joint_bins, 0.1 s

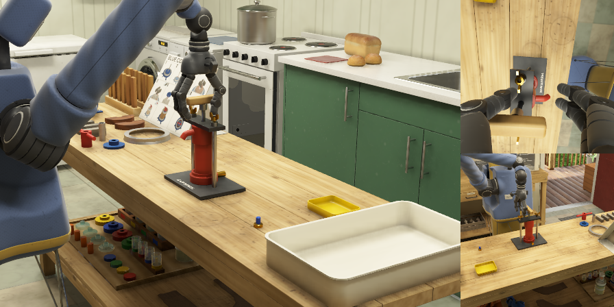R joints 147 27 -119 120 -66 43 -4, 590 -84 254, 0 0 -100, -100 -6 0, 73, tips 0 -49 177, 15 47 178, -15 47 178. Torso joints 447. Camera -332 -1966 742, 46 84 -28, 88 -48 0

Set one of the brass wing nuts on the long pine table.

127 128 126 125 127 127 124 114 128 131 124 128 124 123 128 124 123 128
